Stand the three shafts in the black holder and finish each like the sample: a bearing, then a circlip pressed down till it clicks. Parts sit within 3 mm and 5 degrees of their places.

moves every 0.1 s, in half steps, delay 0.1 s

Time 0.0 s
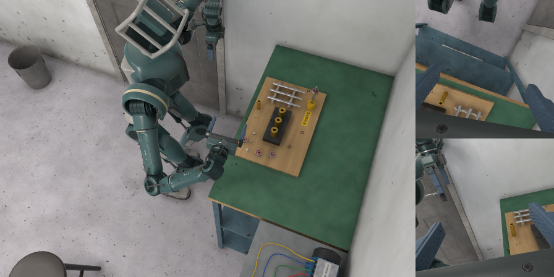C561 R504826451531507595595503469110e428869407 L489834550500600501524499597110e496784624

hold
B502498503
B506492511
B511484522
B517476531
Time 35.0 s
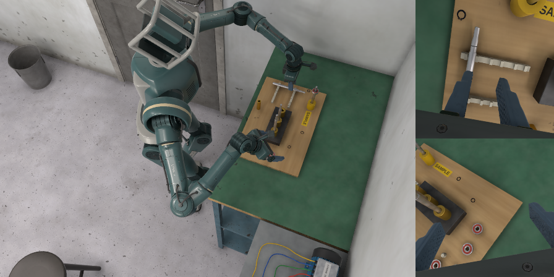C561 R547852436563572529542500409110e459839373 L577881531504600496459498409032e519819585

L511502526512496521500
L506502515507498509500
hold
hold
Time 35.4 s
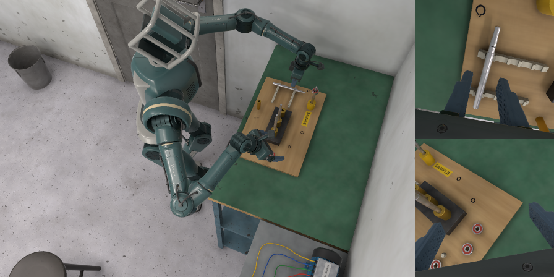C561 R547852436563572529542500409110e459839373 L579882535490599504461500408032e523819574

L498502501
L488518503
L477538507
L473552508e493516525
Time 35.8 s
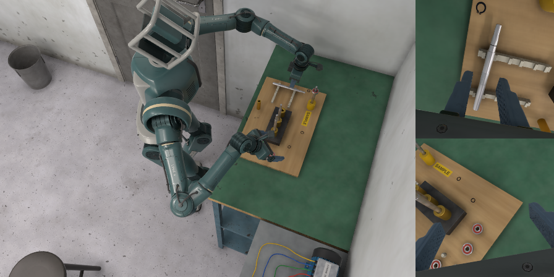C561 R547852436563572529542500409110e459839373 L578884536491599504461500408032e522820576

L477554507
L487544504
L496534501
L499518498
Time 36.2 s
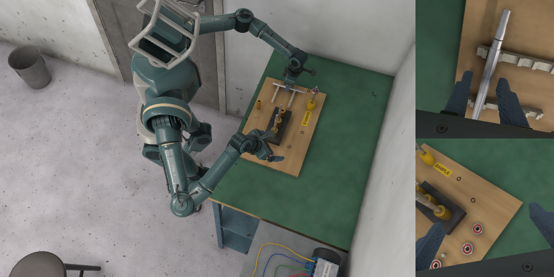C561 R547852436563572529542500409110e459839373 L574895537491599504461500408032e521824580

hold
hold
hold
L502500501500500500468
hold
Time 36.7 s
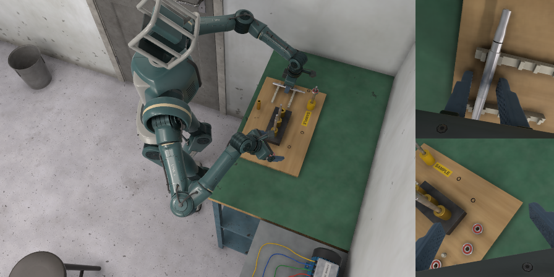C561 R547852436563572529542500409110e459839373 L573896537491599504461500408032e521825579

L500500500
hold
hold
hold
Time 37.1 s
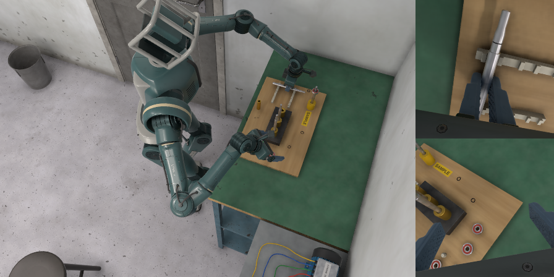C561 R547852436563572529542500409110e459839373 L574896537491599504461500408011e521825579

L500486500
L500464500
L498446492496502493500
L495436481491504482500
L492444471486504471500
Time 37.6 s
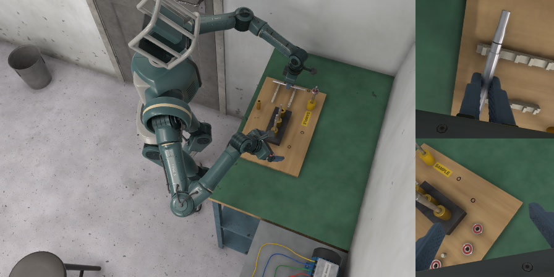C561 R547852436563572529542500409110e459839373 L573890536493600503460500408011e520822582

L492458463479504462500
L489472460476504459500
L489474460476504459500e475496551
L488472458476506459500
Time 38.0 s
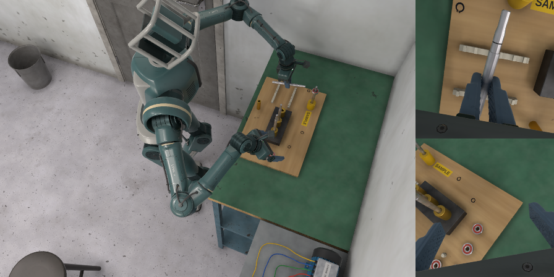C561 R547852436563572529542500409110e459839373 L571880529519598489457498410011e516819594

L486470456475506457500
L486470458475506457500
L486470458475506457500
L486468458478506458500
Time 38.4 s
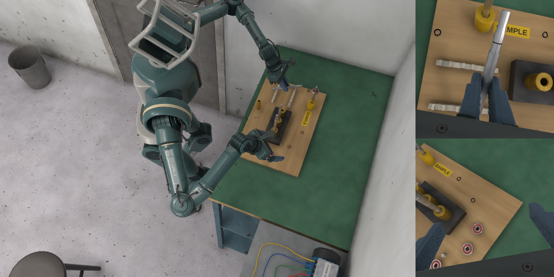C561 R547852436563572529542500409110e460839373 L568874520547583471453496412011e510820603

L484468459478504458500
L484466459475504457500
L485466461475506457500
L485464461477506457500
